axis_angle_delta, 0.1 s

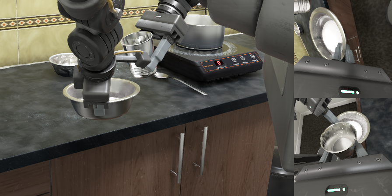R 377 -361 216, 38 57 -73, 79 -61 -7, 61. L 438 -244 150, 9 -55 -83, -14 82 -55, 12. Camera 217 661 531, 13 -92 -36, -99 -16 5

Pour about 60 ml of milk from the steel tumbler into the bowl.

right position: 0.1 0.0 0.0; rotation: 0.64 -0.77 0.01 4.7; gripper: 5.2
left position: 0.0 0.0 0.1; rotation: -0.97 -0.22 0.01 0.4; gripper: 0.0
